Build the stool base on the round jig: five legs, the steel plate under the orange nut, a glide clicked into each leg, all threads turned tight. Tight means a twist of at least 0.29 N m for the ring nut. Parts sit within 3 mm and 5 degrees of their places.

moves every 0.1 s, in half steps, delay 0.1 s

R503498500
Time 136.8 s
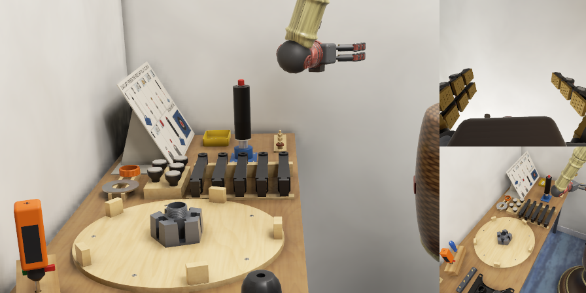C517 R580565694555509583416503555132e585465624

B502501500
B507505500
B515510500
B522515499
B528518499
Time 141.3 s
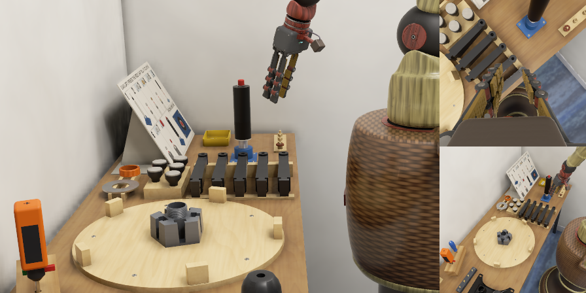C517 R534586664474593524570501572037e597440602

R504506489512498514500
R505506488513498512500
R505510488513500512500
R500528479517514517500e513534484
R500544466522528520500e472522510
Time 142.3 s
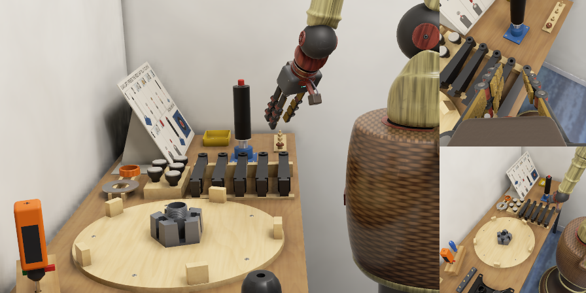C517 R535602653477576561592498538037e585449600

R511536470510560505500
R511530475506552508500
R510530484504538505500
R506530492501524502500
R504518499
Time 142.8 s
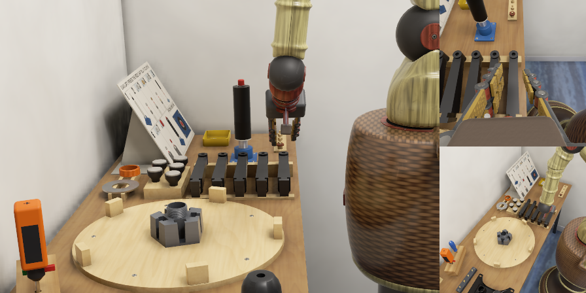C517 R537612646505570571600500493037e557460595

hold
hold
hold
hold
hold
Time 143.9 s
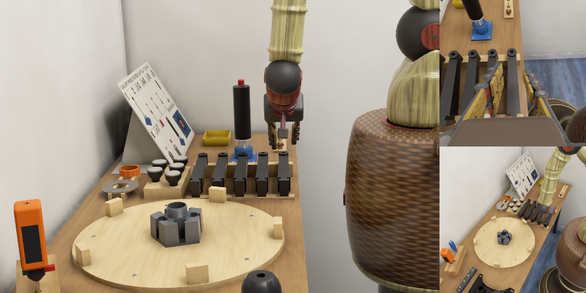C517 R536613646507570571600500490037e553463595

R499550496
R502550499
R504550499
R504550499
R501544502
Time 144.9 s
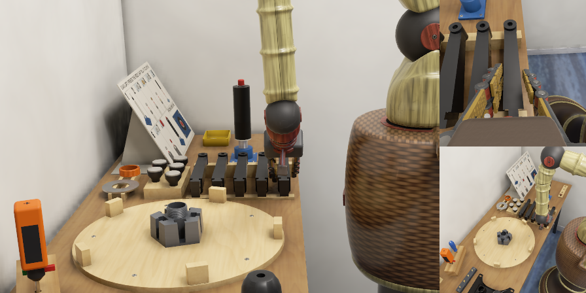C517 R536635644507571570599500489037e537482595

hold
hold
hold
hold
hold
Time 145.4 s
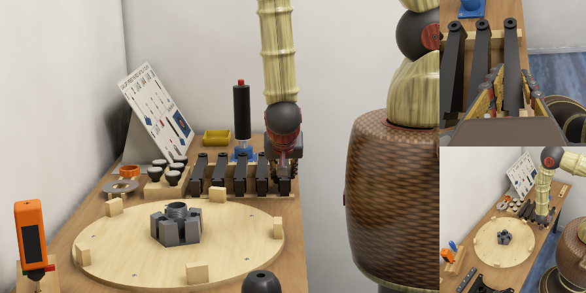C517 R536636644507571570599500489029e537483595

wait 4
R503498500
hold
hold
R504472502
R503444500
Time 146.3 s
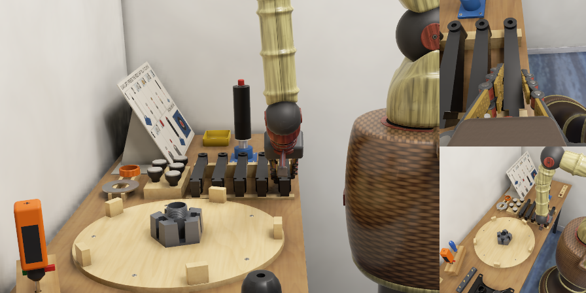C517 R536636644507571570599500489028e538481595

R500416497500496500500
R495402491502488499500
R481416471502468499500
R467444449503446500500
R459470435503434500500
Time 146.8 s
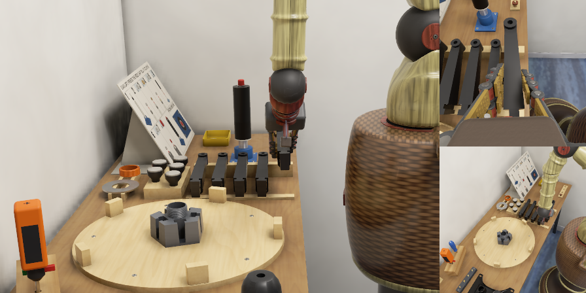C517 R534616641499571570600500501028e552464592

R455482431500430500500
R454488434499430498500
R456488432497428500500
R458488431498428501500
R459486430498428501500
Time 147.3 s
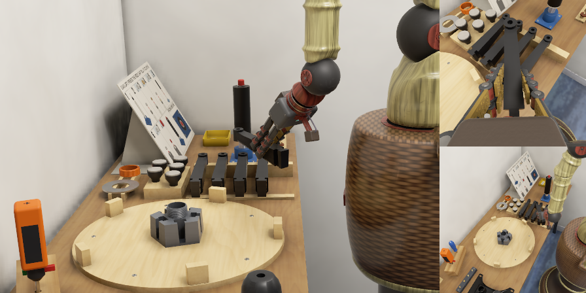C517 R522611623457571556579500561028e566459586

R458486428499428498500e555494524
R458486428499428498500
R458486431498430501500
R462484433498430501500
R463486434498430501500e493496529
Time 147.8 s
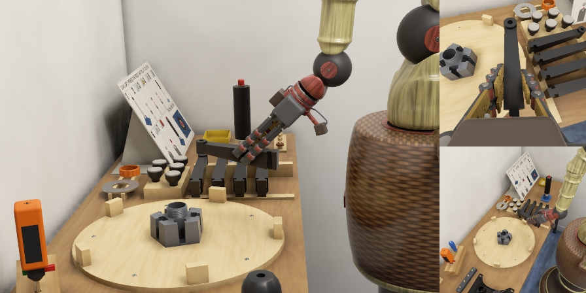C517 R510608604432570519526500597028e579458591

R462488433498430501500e471494530
R460488431499430498500
R463488432499430498500
R463486432498428501500
R464486433498428501500
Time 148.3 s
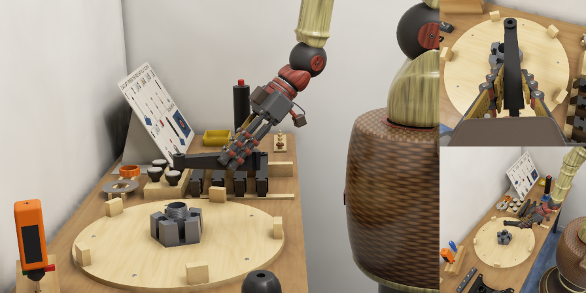C517 R499605586435571474463499593028e572456598

R464486433497428500500
R464486433497428500500
R464486433498428501500
R464486433498428501500
R464486433498428501500
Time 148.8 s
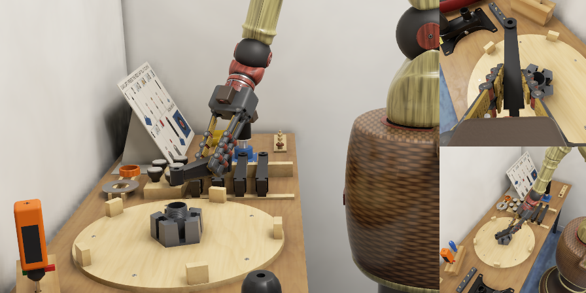C517 R487602565469571437410500544028e549458601

R464490436498430501500
R468506441497434500500
R470528446497440500500
R479556463498458501500
R490574482500480503500
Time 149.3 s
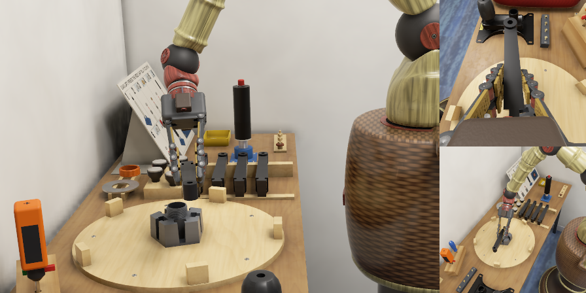C517 R478604550509570430401501488028e532469595

R502570496
R504550502498500501500
R503524503
R503508503
hold
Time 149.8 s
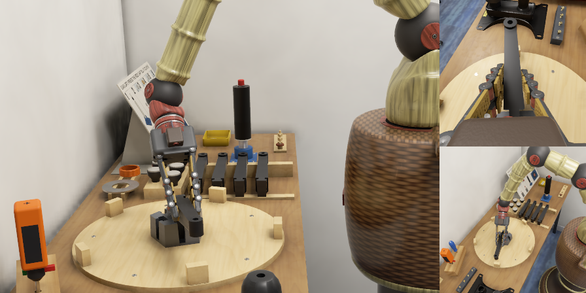C517 R477620547515570430402500479028e521482594

R503496500
hold
hold
R500498500501502502500
R499502498
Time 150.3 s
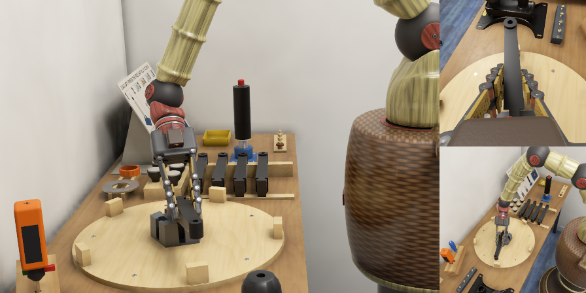C517 R477620547515570430402500479028e521482593

R502508499
R503516500
R501520502
R501524502
R503530500
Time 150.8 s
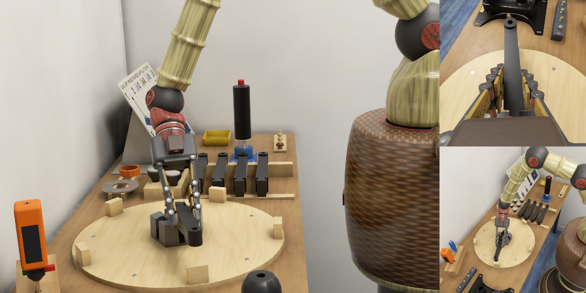C517 R476624547514571431402500480028e520484593

R503532500
R501530502
R503524503
R504512502
R504502502
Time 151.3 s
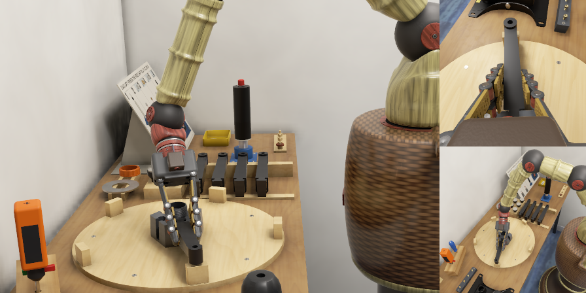C517 R476633547514571431402500480028e516491593

hold
R503500500
R503500500502500499510
R503500500500500500509
hold
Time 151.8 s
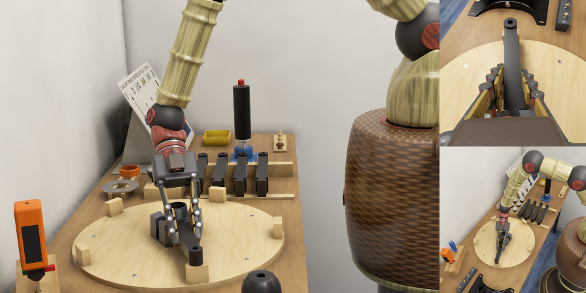C517 R476633547514571431402500480028e516492593

hold
hold
hold
R504490502
R503474500
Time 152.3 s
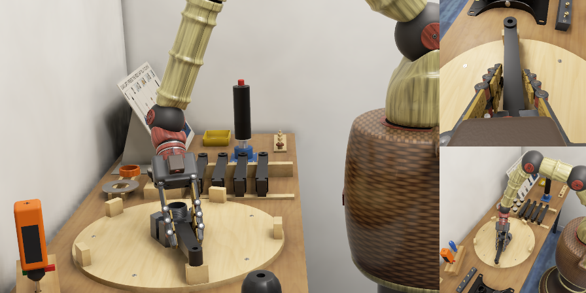C517 R476634547514571431402500480037e516492593

R501450502
R502426506
R503412519500502500500
R504430554500504500500
R504458591499506498500
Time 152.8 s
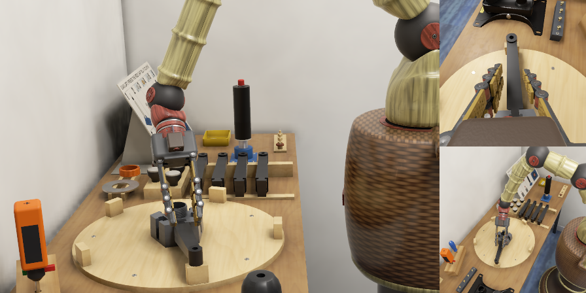C517 R476618549513571431402499481037e524478596

R503486615499508498500
R504500622499510498500
R507506623499510498500
R505508621500510500500
R507508623500510500500
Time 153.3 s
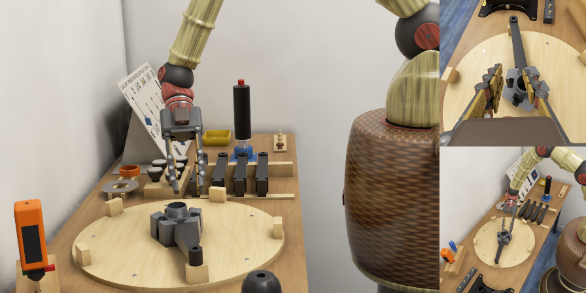C517 R477615577508570429401500489037e526478612

R505508624500510500500
R505508624500510500500
R507508623500510500500
R504508622500510500500
R504508622502510499500
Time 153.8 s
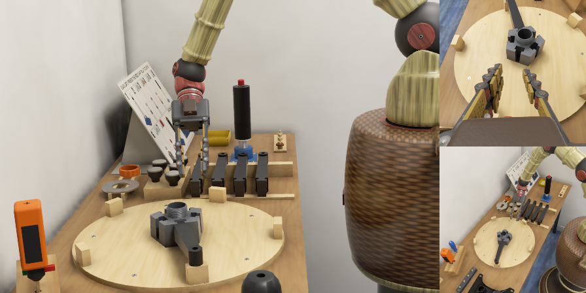C517 R479618613500569428400500500037e531484636

R505508624503508500500
R505508621501508502500
R506508610500510500500
R505510595500508500500
R502516564502506499500
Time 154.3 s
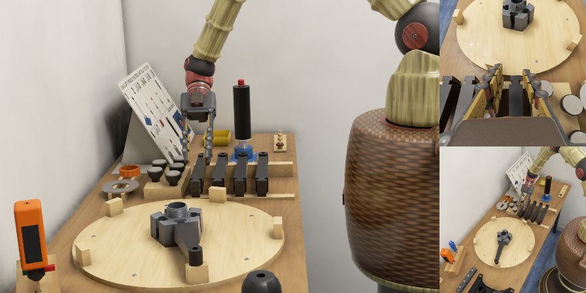C517 R480620642494569428400500507037e535490650

R502522533
R501516507
R502504499501500502500
hold
hold
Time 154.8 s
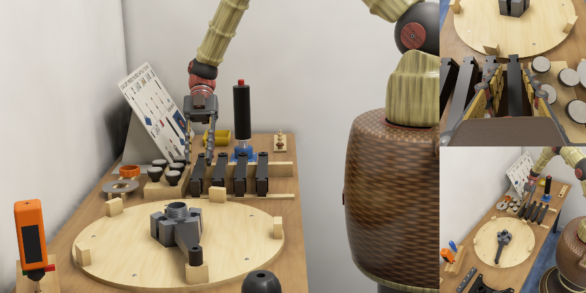C517 R480624652493569428400500510037e536495656

R502498499
hold
R500498497
R499498496
hold
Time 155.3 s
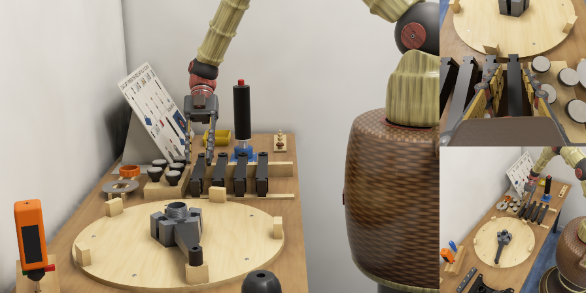C517 R480624652493570429401500510037e536495656

R502496496
hold
hold
R500518497
R499538498
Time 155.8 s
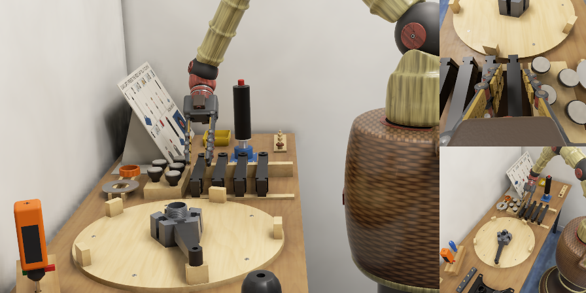C517 R480624651492570429401499510037e535496656

R500546497
R499538498
R503524497
R503512497501500502481
R502504499
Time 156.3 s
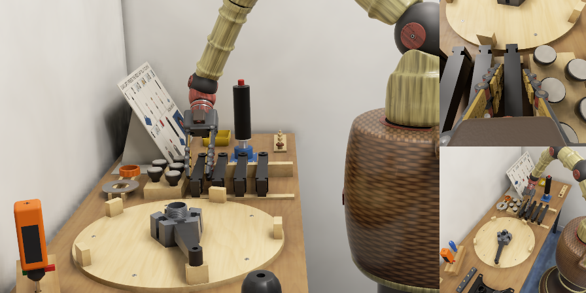C517 R480634651493569428400500510037e533503658

R502502499
hold
R500498497
hold
hold
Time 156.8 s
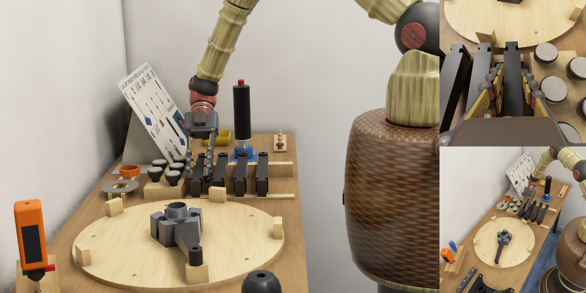C517 R480635651492570429400499510030e533504658

hold
R502494499
R502476499
R503450497
R502420496502502499500
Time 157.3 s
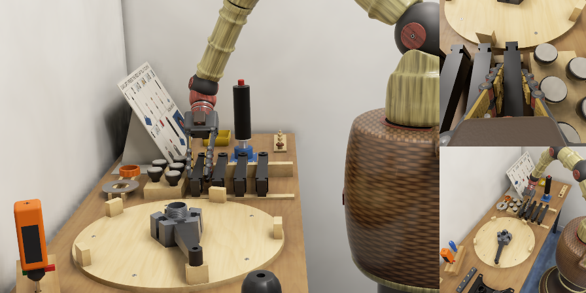C517 R480634651492569428401499510029e533503658

R504404486500506500500
R509412455500522500500
R516430423500540500500
R523450397498552501500
R525466384498560501500
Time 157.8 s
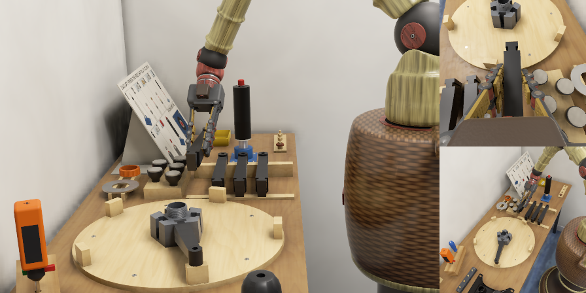C517 R482612640477570433405499532029e545476645

R526476379497564500500
R524476383499562498500
R525478393499558498500
R524480401499552498500
R523480410498548501500
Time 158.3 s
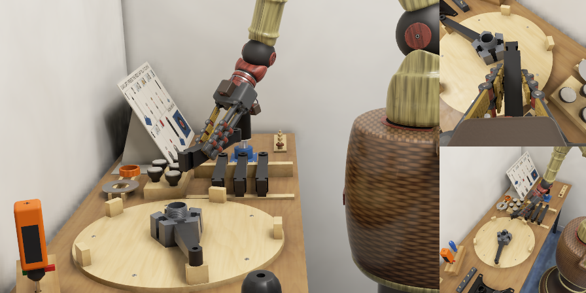C517 R487607612446570453433499574029e556461625

R521482419498544501500
R522484424500542500500
R520484431500538500500
R518484440500534500500
R516486447497530500500
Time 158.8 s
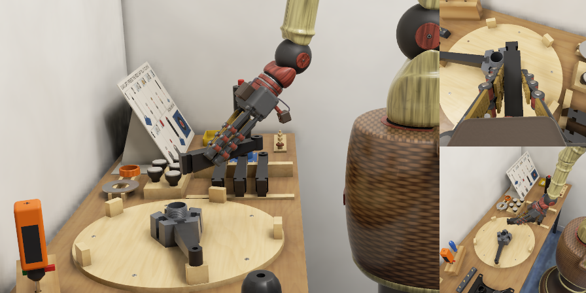C517 R493603589431570481472498596029e572455595

R514486449497530500500
R513492447498530501500
R516510445497530500500
R516528445497532500500
R514548457500524500500
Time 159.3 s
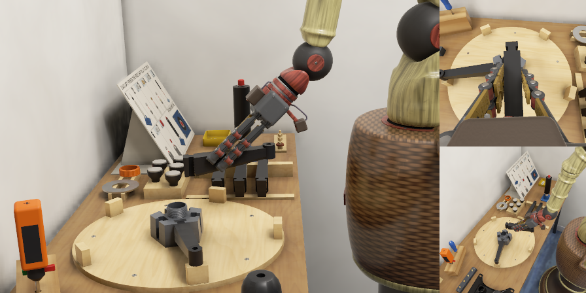C517 R496602575428569498497500600029e576455583

R510568478500514500500
R506566495
R504548502
R505526503
hold
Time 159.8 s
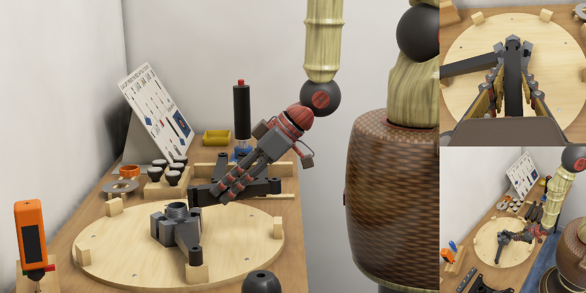C517 R497619569428569507510500600029e562468570

hold
hold
hold
hold
R501496502
R501496504
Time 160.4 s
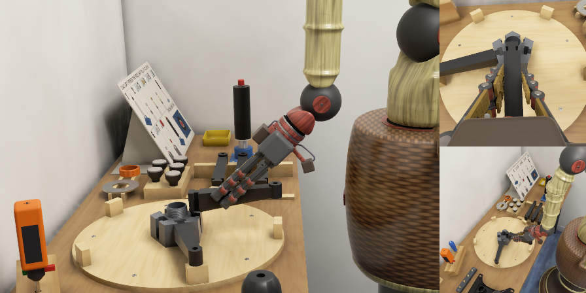C517 R497620569429570507510500600029e562468570

hold
hold
R504496502
R504498502501502502500
R505502503
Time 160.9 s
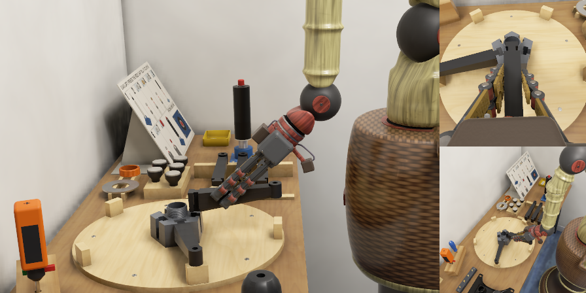C517 R498620569428570507510500600029e562468570

R505510503
R503516503
R501520502
R501524502
R504530502
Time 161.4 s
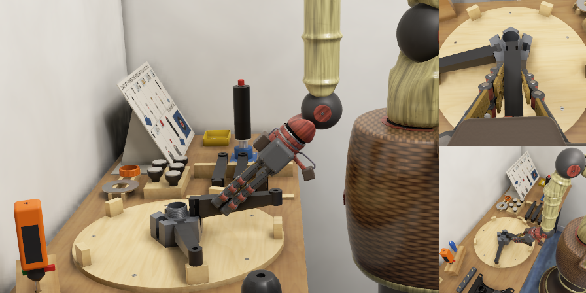C517 R498625569428569508511499599029e558474568

R504534502
R504532502
R501526502
R504514502
hold
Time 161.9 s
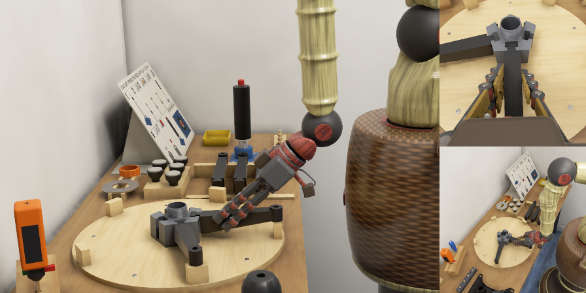C517 R498633569428569508510499599029e553481566

hold
R503498503
R503498503500500500510
R503498503500500500508
hold
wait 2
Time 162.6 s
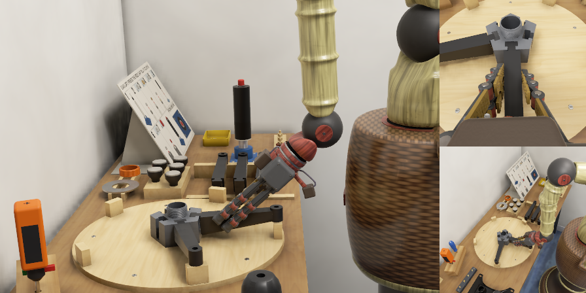C517 R498633569428569508510499600031e552482566

R501498502
R500494500
R503474500
R503450500
R501424502500502500500
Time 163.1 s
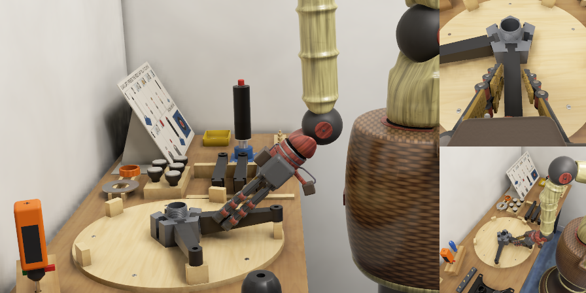C517 R498629569428569508510499599037e556477567

R502410509500504500500
R508408528500514500500
R515420552500530500500
R523458580500548500500
R528496602502560499500
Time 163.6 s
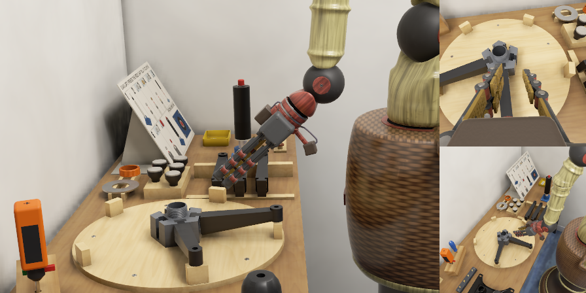C517 R501609580431569522530500595037e569459573

R532516612502566499500
R532516615500568500500
R537516615500568500500
R539516614500568500500
R539518614503566500500
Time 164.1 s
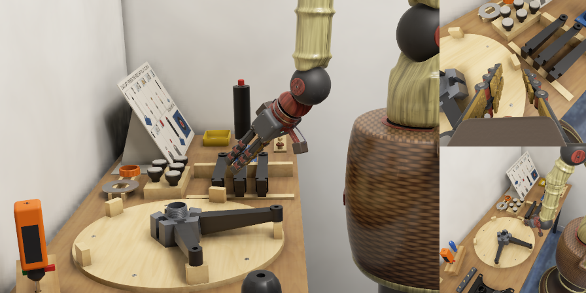C517 R510614609456571556579500561037e558462576

R536518614503566500500
R537518612500568500500
R539516611500566500500
R536514601501560502500
R531514586503552500500
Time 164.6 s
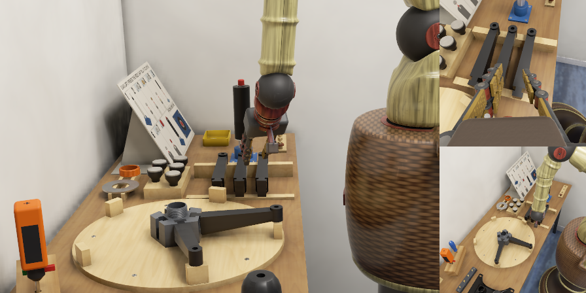C517 R519619638495571570600500507037e544468589

R522520557502536499500
R513524531500518500500
R505516512501508502500
R504504505
hold
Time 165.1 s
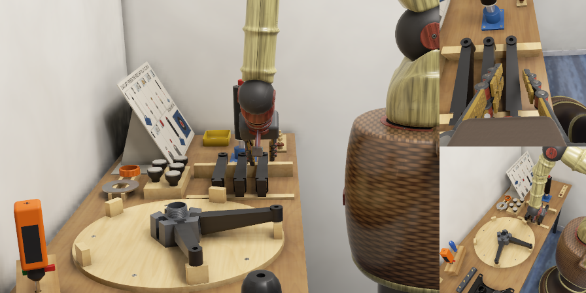C517 R522624646508571570599500489037e538473595

hold
hold
hold
R503520500500498500500
R503542500
R503548500
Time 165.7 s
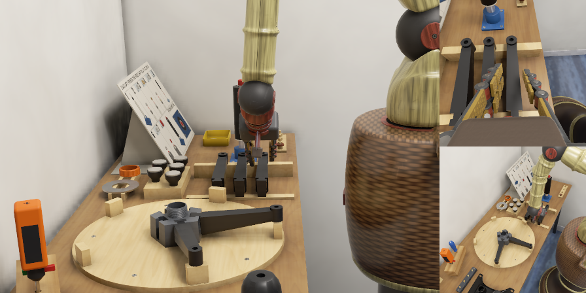C517 R522627646507571571599500490037e535477596

R498540501
R503528500
R504514502498498501481
R503504500
R503502500
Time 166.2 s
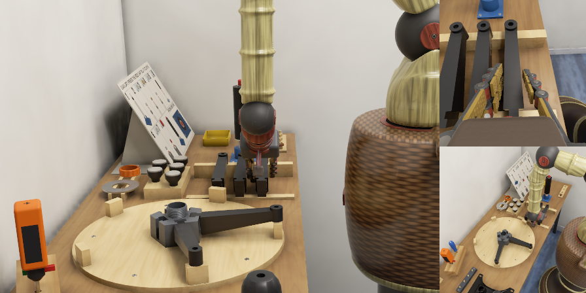C517 R522635646507571571600500490037e532483596

hold
hold
hold
hold
hold
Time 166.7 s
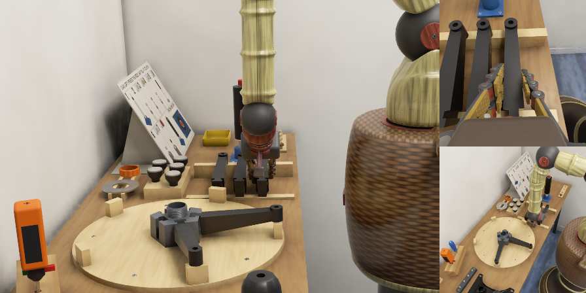C517 R522636646507571570600500491029e531483596

R501494502
R501474502
R501450502
R500424497500502500500
R494410490500504500500
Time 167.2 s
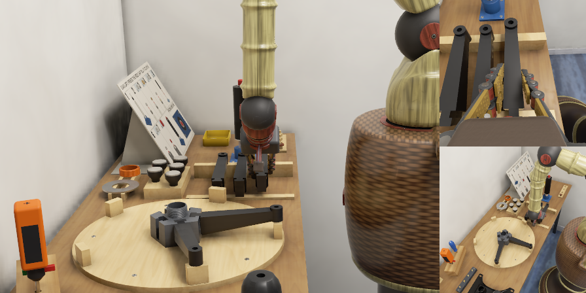C517 R522631646506571570600500491028e534479596

R472422464502508499500
R447448435502512499500
R431478412502516499500
R424496404500518500500
R426502403500518500500
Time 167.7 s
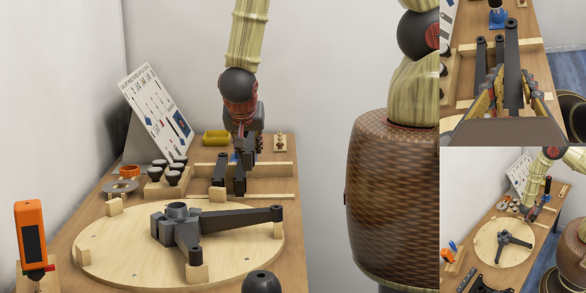C517 R510615630513571569598500481028e536469583

R429502403500516500500
R429502403498516501500
R429502403498516501500
R431502409498516501500
R441504421500514500500
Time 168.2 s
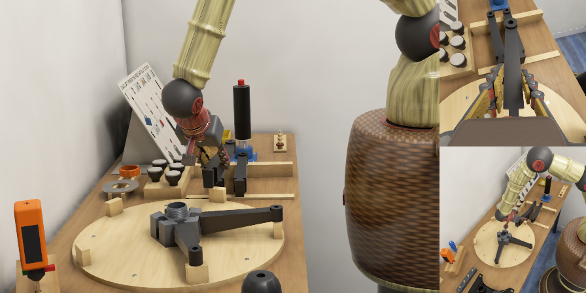C517 R491616607523571567594500467028e527477572

R460512447500510500500
R481520471
R495514491498502501500
hold
R501498502
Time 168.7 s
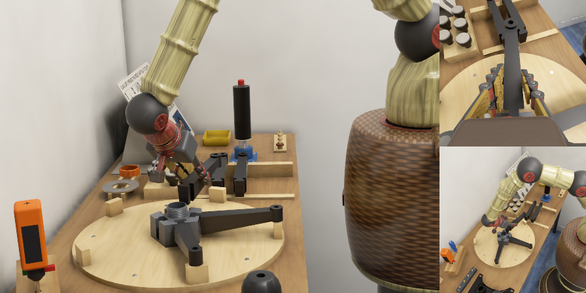C517 R481620594528571565592500460028e521485566

hold
hold
hold
R502498499
R502502499
